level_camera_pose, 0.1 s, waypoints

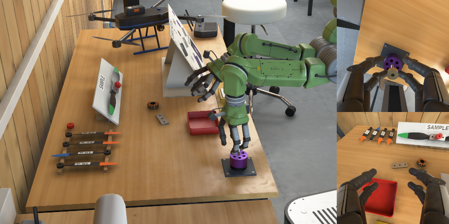R 57 871 1766, -76 62 -19, -23 0 97, 71, tips 18 -43 147, 18 43 147, -18 43 147, -18 -43 147. L 166 902 1434, -1 100 0, -39 0 92, 43, tips 19 29 147, 18 -29 147, -18 -18 145, -18 19 145. Base. Camera 994, -2 48 88, 100 4 0
R514718691424562481477500597071t500500500i500500500m500500500r500500500 L541725609499600500461500592043t500500500i500500500m500500500r500500500 B500500500

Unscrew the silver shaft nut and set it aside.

R514718691424562481476500597071 L541725616500600500470500595043m500512497r500488497
